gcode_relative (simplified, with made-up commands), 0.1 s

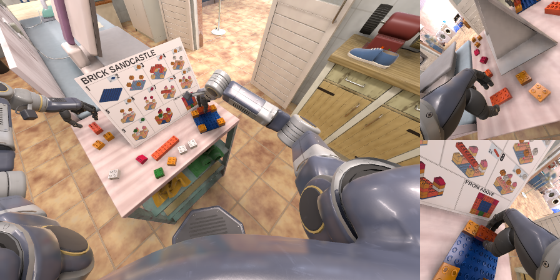R 603 -64 889, 0 1 -100, 97 22 0, 25, tips 13 27 124, 22 67 125, 6 67 125, -10 43 56, -22 42 51. L 589 450 913, 0 0 -100, -65 76 0, 48, tips 15 -15 124, 24 -78 125, 6 -78 125, -10 -40 66, -21 -39 60. Base. Camera 103 -10 1389, 53 -9 -84, -17 -99 0

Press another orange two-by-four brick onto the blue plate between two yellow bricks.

T1 G91 G1 X0.0 Y-0.2 Z-1.4 A-0.1 B-0.2 C-0.3 S10.2
T2 G91 G1 X0.0 Y-0.4 Z-4.5 A0.0 B0.0 C0.0 S48.2
